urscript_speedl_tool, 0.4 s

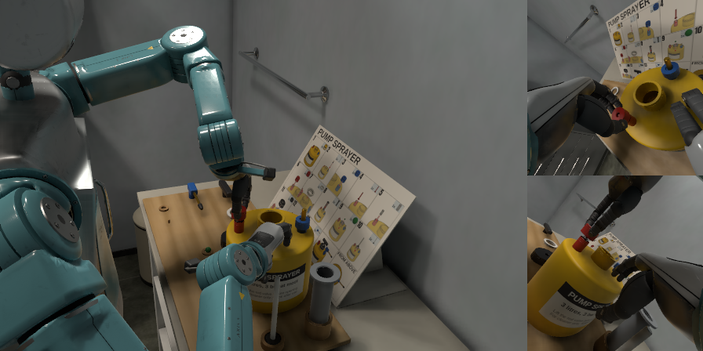R 43 536 667, 25 85 46, 41 -52 75, 70, tips 15 4 124, 24 89 125, 7 89 126. L -30 478 754, 0 100 1, -13 0 -99, 22, tips 15 -29 124, 24 -66 125, 6 -66 125. Base. Camera 696, 2 47 88, 100 -5 0

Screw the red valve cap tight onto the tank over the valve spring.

speedl(in_tool([-0.002, -0.007, 0.043, 0.00, 0.00, 0.00]), a=5) # right
rq_move(70) # right
set_thumb([0.000, 0.000, 0.000]) # right
set_index([0.000, 0.000, 0.000]) # right
set_middle([0.000, 0.000, 0.000]) # right
speedl(in_tool([0.003, -0.001, 0.028, 0.00, 0.00, 0.00]), a=5) # left
rq_move(234) # left
set_thumb([0.000, 0.000, 0.000]) # left
set_index([0.000, 0.000, 0.000]) # left
set_middle([0.000, 0.000, 0.000]) # left
set_base([0.000, 0.000, 0.000])
